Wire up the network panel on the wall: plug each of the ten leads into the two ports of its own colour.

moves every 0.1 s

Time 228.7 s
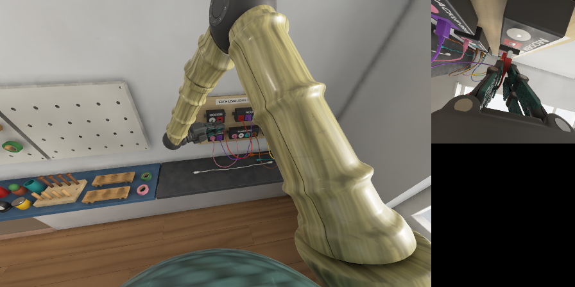C540 R502600398589500546500400500012e509500336

hold
hold
hold
hold
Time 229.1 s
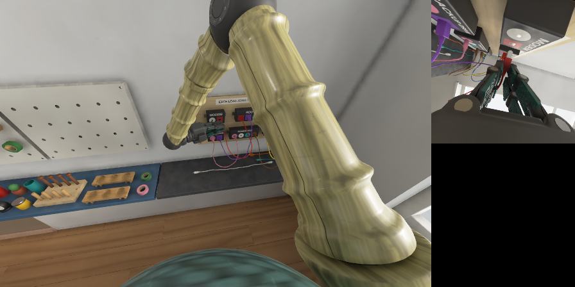C540 R502600398589501546500400500012e509500336

R501499506500500499500
R503499511
R504501513
R505501511
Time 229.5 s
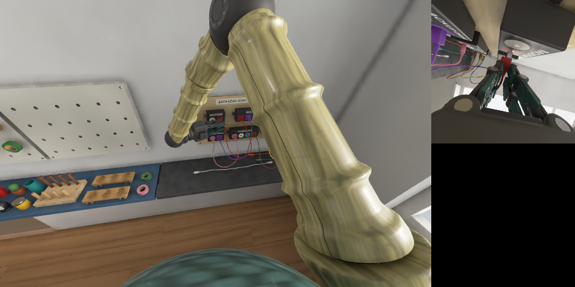C540 R504600402589500546499400500012e509501336

R504500506
hold
R502500503500501500500
hold
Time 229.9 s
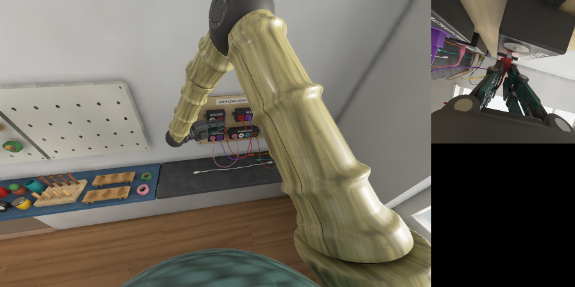C540 R504600403589499546499400500012e509501337

R503500502
hold
R503500502
R501500502
R499500502e501503502
